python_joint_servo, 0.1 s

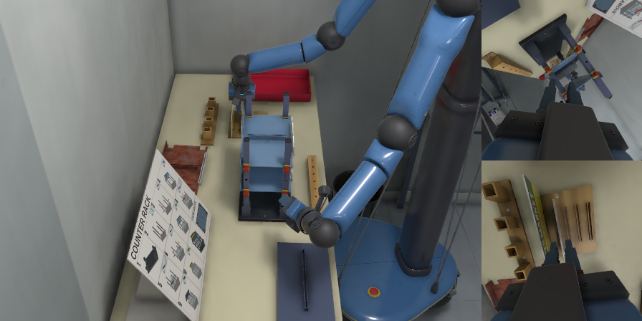R joints 4 24 54 -14 -80 97, 551 -301 96, -5 -24 -97, -99 14 1, 16. L joints 40 23 44 60 -103 9, 480 304 175, 24 -90 -36, 70 -10 70, 24. Torso joints 831. Base. Camera 717 1419 1246, -7 -77 -63, -100 10 0
right.servo_j([0.066, 0.412, 0.941, -0.249, -1.389, 1.690])
right.gripper.move(0.016)
left.servo_j([0.696, 0.397, 0.769, 1.045, -1.793, 0.164])
left.gripper.move(0.024)
torso.move(0.831)
base.move(0.000, 0.000, 0.000)

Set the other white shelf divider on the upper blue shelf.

right.servo_j([0.066, 0.437, 0.862, -0.260, -1.332, 1.707])
left.servo_j([0.697, 0.396, 0.770, 1.046, -1.795, 0.164])
